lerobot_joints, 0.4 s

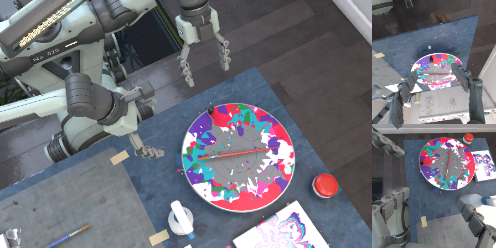R joints 129 16 -92 87 -55 70 4, 494 138 204, 17 47 -87, 94 -34 0, 116. L joints -8 110 55 118 -66 98 -136, 419 315 205, 44 -1 -90, 0 100 -1, 87. Torso joints 173. Camera 791 56 988, -33 17 -93, 47 88 0
{"right_j1.pos": 128.6, "right_j2.pos": 16.0, "right_j3.pos": -91.8, "right_j4.pos": 87.3, "right_j5.pos": -55.0, "right_j6.pos": 70.2, "right_j7.pos": 3.9, "right_grip.pos": 100, "left_j1.pos": -8.3, "left_j2.pos": 110.1, "left_j3.pos": 54.8, "left_j4.pos": 118.1, "left_j5.pos": -66.0, "left_j6.pos": 97.8, "left_j7.pos": -135.9, "left_grip.pos": 75, "t1.pos": 173.3}

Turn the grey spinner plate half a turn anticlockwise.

{"right_j1.pos": 128.6, "right_j2.pos": 16.0, "right_j3.pos": -91.8, "right_j4.pos": 87.3, "right_j5.pos": -55.0, "right_j6.pos": 70.2, "right_j7.pos": 3.9, "right_grip.pos": 100, "left_j1.pos": -7.5, "left_j2.pos": 110.6, "left_j3.pos": 55.1, "left_j4.pos": 117.2, "left_j5.pos": -64.5, "left_j6.pos": 99.7, "left_j7.pos": -136.2, "left_grip.pos": 100, "t1.pos": 173.3}
